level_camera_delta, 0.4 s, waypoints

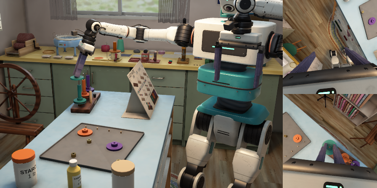R -328 447 1634, -35 92 -15, -39 0 92, 25. L 330 318 1093, 0 100 0, -81 0 59, 128. Base. Camera 1419, 0 32 95, 100 -1 0

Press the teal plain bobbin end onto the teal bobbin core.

R499493543501500500475 L500501500 B500500500
